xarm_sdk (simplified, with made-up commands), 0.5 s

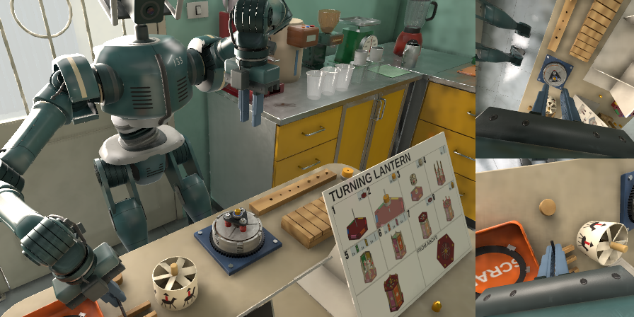R 534 -324 857, 1 38 -93, 5 93 38, 4. L 496 33 1139, 0 1 -100, 98 18 0, 24. Base. Camera 1049 -415 1456, -69 52 -51, 60 80 1
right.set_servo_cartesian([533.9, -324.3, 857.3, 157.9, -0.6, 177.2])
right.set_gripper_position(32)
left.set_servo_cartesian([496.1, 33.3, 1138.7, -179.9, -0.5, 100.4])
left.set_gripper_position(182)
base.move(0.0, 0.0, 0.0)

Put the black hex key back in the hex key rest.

right.set_servo_cartesian([534.1, -324.1, 846.2, 157.9, -0.4, 177.2])
right.set_gripper_position(4)
left.set_servo_cartesian([496.0, 33.5, 1138.7, -179.9, -0.5, 100.4])
base.move(-0.1, 0.1, 0.0)
